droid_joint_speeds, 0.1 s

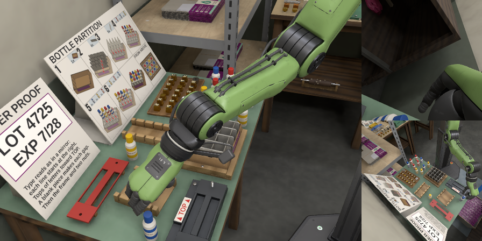R joints 21 17 70 -52 -11, 603 -356 117, 2 -37 -93, 100 5 0, 15, tips 15 26 124, 15 68 125, 6 44 74, -10 40 66. Torso joints 876. Base. Camera 871 25 688, -55 -56 -62, -68 73 -5

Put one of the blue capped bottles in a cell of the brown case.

[0.02, -0.02, -0.18, 0.17, -0.05, 0.84, 0.000, 0.000, 0.000, 0.000, 0.000, 0.000, 0.000, 0.000, 0.000, 0.000, 0.000, 0.000, 0.000, 0.000, 0.000, 0.00]
